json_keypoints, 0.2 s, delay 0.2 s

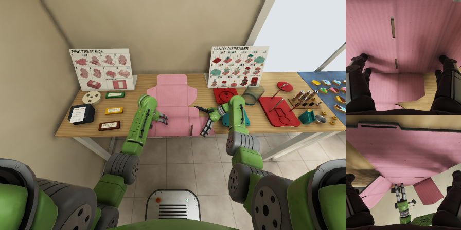R 561 -166 873, -7 75 -66, -100 -9 0, 126, tips 18 -101 127, 18 102 129, -18 101 129, -18 -104 127. L 569 125 864, 21 0 -98, 0 100 0, 126, tips 19 83 141, 18 -83 141, -18 -83 142, -18 83 141. Base. Head 0 55. Camera 105 -2 1601, 57 0 -82, 0 -100 0
{"right": {"points": [568.6, -256.5, 951.5, 633.3, -159.5, 873.2, 487.9, -172.9, 872.5], "thumb": [18.2, -100.5, 127.2], "index": [18.4, 102.2, 128.6], "middle": [-18.4, 101.3, 129.2], "ring": [-18.4, -104.4, 126.8]}, "left": {"points": [544.9, 124.0, 981.1, 569.4, 197.6, 863.9, 569.6, 51.5, 863.4], "thumb": [18.9, 82.8, 141.1], "index": [18.4, -82.7, 141.3], "middle": [-18.4, -82.7, 141.9], "ring": [-18.4, 83.3, 141.5]}, "base": [0.0, 0.0, 0.000], "head": [0.001, 0.959]}

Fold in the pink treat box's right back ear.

{"right": {"points": [518.3, -215.3, 959.6, 571.2, -116.1, 875.2, 428.6, -148.0, 874.9], "thumb": [18.2, -100.9, 126.8], "index": [18.4, 101.9, 128.1], "middle": [-18.4, 102.3, 128.3], "ring": [-18.4, -101.6, 128.7]}, "left": {"points": [541.6, 122.5, 971.0, 565.9, 200.2, 856.5, 566.8, 54.2, 850.8], "thumb": [19.1, 79.5, 142.7], "index": [18.4, -61.4, 149.1], "middle": [-18.4, -83.3, 141.5], "ring": [-18.4, 83.6, 141.4]}}
